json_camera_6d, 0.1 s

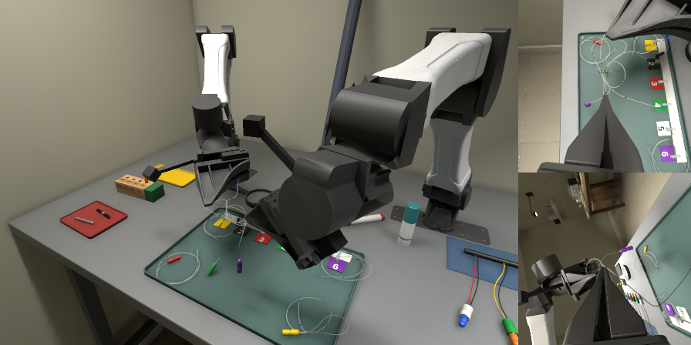R -89 48 499, 32 64 -70, -6 75 65, 0. L -12 66 435, -54 50 67, 66 -24 71, 0. Camera 422, -1 -89 -46
{"right": {"position": [-0.089, 0.048, 0.499], "rotation": [-0.945, 0.165, -0.281, -0.063, 0.754, 0.654], "gripper": 0.000}, "left": {"position": [-0.012, 0.066, 0.435], "rotation": [-0.520, -0.830, 0.203, 0.661, -0.240, 0.711], "gripper": 0.000}}

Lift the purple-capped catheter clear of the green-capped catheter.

{"right": {"position": [-0.089, 0.048, 0.496], "rotation": [-0.923, 0.069, -0.379, -0.190, 0.775, 0.602], "gripper": 0.000}, "left": {"position": [-0.010, 0.064, 0.433], "rotation": [-0.536, -0.821, 0.199, 0.650, -0.250, 0.718], "gripper": 0.000}}
